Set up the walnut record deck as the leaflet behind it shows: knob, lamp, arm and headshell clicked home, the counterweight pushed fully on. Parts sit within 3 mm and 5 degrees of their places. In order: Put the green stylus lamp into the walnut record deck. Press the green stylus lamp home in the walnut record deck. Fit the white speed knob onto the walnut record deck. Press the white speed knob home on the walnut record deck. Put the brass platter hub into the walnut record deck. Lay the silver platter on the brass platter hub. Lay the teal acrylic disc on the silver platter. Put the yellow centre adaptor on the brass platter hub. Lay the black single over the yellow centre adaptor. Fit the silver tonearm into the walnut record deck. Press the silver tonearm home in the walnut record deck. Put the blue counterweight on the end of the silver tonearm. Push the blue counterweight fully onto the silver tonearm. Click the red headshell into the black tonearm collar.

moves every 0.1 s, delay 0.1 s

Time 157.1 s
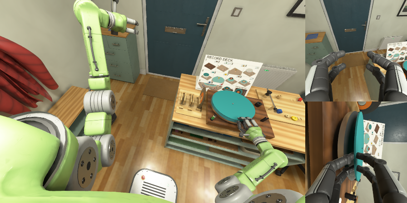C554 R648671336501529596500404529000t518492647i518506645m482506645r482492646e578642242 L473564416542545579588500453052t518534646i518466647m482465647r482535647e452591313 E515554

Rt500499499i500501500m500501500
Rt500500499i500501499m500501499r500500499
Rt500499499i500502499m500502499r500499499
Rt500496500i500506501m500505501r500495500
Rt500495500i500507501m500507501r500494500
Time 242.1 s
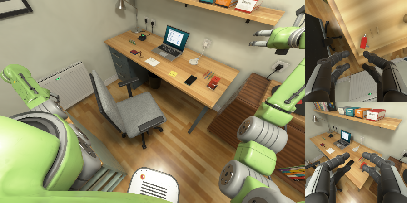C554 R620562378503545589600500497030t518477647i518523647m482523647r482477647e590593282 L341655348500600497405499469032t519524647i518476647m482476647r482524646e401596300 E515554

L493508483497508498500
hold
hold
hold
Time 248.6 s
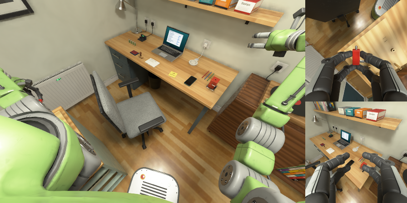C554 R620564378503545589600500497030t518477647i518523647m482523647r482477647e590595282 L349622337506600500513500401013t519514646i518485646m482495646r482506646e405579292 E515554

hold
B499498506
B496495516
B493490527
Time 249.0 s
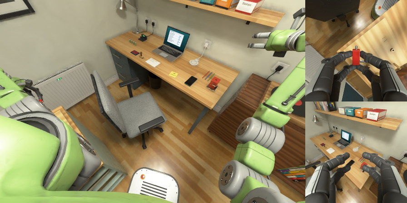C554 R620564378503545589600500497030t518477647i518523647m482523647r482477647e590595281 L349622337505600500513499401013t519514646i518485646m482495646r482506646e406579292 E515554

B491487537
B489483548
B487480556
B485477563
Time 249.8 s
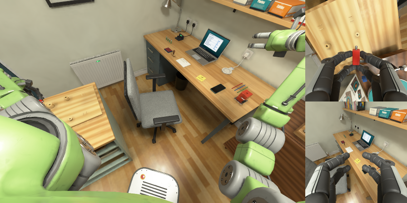C554 R620564378503545589600500497030t518477647i518523647m482523647r482477647e590595282 L349622337506600500513500401013t519514646i518485646m482495646r482506646e406579292 E515554

B482471579
L502498499 B482472577
B484473574
B485476569
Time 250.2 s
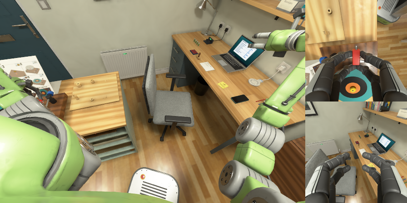C554 R620564379503545589600500496030t518477647i518523647m482523647r482477647e591596282 L349622338506600501513500401013t519514646i518485646m482495646r482506646e407579297 E515554

B486478563
B487481555
B489484545
B491488536
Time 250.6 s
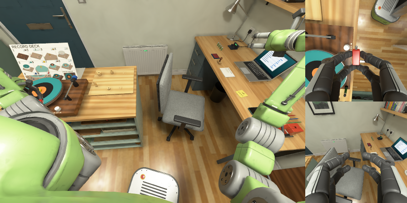C554 R620564379503545589600500496030t518477647i518523647m482523647r482477647e590595283 L349622338506600500513500401013t519514646i518485646m482495646r482506646e405579293 E515554

B494491525
B497495514
hold
hold
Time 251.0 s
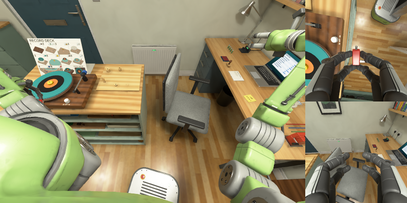C554 R620564379503545589600500496030t518477647i518523647m482523647r482477647e590596283 L349622338506600501513500401013t519514646i518485646m482495646r482506646e405579293 E515554

hold
hold
hold
hold
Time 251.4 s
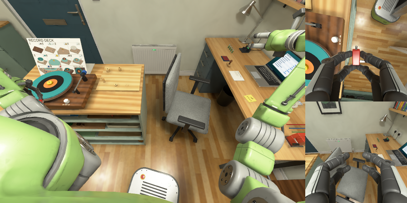C554 R620564378503545589600500497030t518477647i518523647m482523647r482477647e590595282 L349622337506600500513500401013t519514646i518485646m482495646r482506646e406579292 E515554

hold
hold
hold
hold
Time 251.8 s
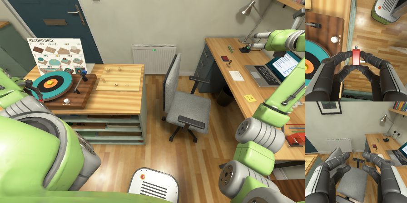C554 R620564379503545589600500496030t518477647i518523647m482523647r482477647e590595282 L349622337506600500513500401013t519514646i518485646m482495646r482506646e405579292 E515554

L505504505500491500500
Re500500500 L510509512500481500500e506508506
L514513517500473501500e508511508
Re500500500 L516515520499468501500e509510509
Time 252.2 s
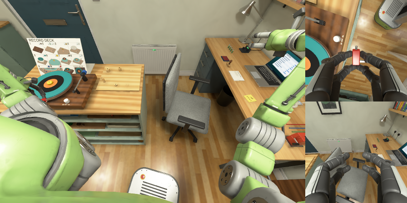C554 R620564379503545589600500496030t518477647i518523647m482523647r482477647e590595282 L352625342505600501536499407013t519514646i518485646m482495646r482506646e408581294 E515554

L517515522500466500500
L517515522500466500500
L516515520500466501500
L515515520500466501500
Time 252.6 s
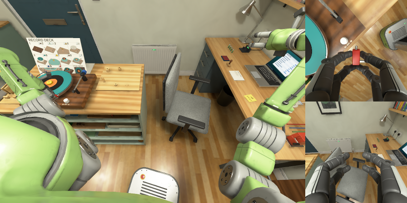C554 R620564378503545589600500496030t518477647i518523647m482523647r482477647e590595282 L359632352503600502577499436013t519514646i518485646m482495646r482506646e412583298 E515554

L516515521500466501500
L516515521500467500500
L515516519500470500500
L513516517500474501500
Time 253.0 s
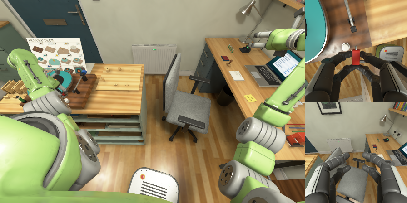C554 R619564378503545589600500496030t518477647i518523647m482523647r482477647e590595282 L365640361502600502598499480013t519514646i518485646m482495646r482506646e415583302 E515554

L509514511500482501500
L505513505501491500500
L503513501501497500500
L502512499
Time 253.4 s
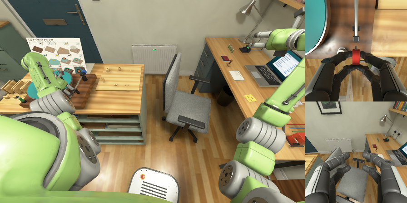C554 R619564378503545589600500496030t518477647i518523647m482523647r482477647e590595282 L368646365501600503600499497013t519514646i518485646m482495646r482506646e416586303 E515554

L501507498
L500502498500500500500
L500499499
hold
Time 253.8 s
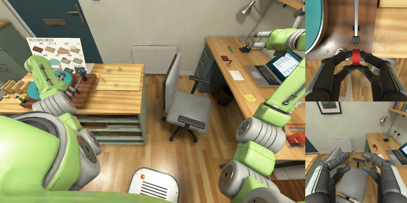C554 R619564378503545589600500496030t518477647i518523647m482523647r482477647e590595282 L368648365501600503600499497013t519514646i518485646m482495646r482506646e416587303 E515554

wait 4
L501498501500500501500
Re500500500 L501497503e500502505
L501498505499500501500
L501498505
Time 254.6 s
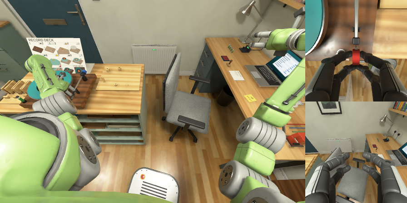C554 R619563378503545589600500496030t518477647i518523647m482523647r482477647e590594282 L368648366500600502600500497013t519514646i518485646m482495646r482506646e416587305 E515554

L501498506
L501498507
hold
hold
